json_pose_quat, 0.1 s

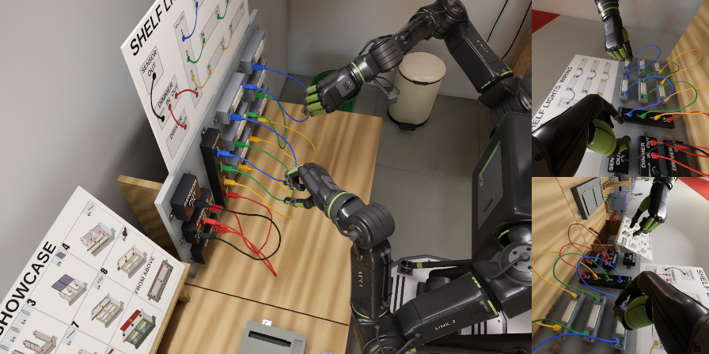R 550 -83 318, 78 -8 -62, 19 98 11, 0, tips 16 40 122, 17 53 123, 6 43 72, -10 40 64, -21 39 58. L 529 177 327, 76 -2 -64, -29 88 -37, 13, tips 15 -27 124, 15 -67 126, 6 -43 75, -10 -40 66, -21 -39 60. Base. Camera 399 674 1066, 20 -56 -80, -96 -28 -5
{"right": {"position": [0.550, -0.083, 0.318], "rotation": [0.438, 0.109, 0.892, 0.009], "gripper": 0.000, "thumb": [0.016, 0.040, 0.122], "index": [0.017, 0.053, 0.123], "middle": [0.006, 0.043, 0.072], "ring": [-0.010, 0.040, 0.064], "little": [-0.021, 0.039, 0.058]}, "left": {"position": [0.529, 0.177, 0.327], "rotation": [0.408, -0.214, 0.881, -0.109], "gripper": 0.013, "thumb": [0.015, -0.027, 0.124], "index": [0.015, -0.067, 0.126], "middle": [0.006, -0.043, 0.075], "ring": [-0.010, -0.040, 0.066], "little": [-0.021, -0.039, 0.060]}, "base": [0.000, 0.000, 0.000]}

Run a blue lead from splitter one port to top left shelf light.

{"right": {"position": [0.520, -0.119, 0.301], "rotation": [0.418, 0.160, 0.893, -0.038], "gripper": 0.013, "thumb": [0.015, 0.026, 0.124], "index": [0.015, 0.067, 0.125], "middle": [0.006, 0.043, 0.074], "ring": [-0.010, 0.040, 0.066], "little": [-0.021, 0.039, 0.059]}, "left": {"position": [0.509, 0.208, 0.307], "rotation": [0.403, -0.254, 0.877, -0.057], "gripper": 0.015, "thumb": [0.015, -0.026, 0.124], "index": [0.015, -0.068, 0.126]}}
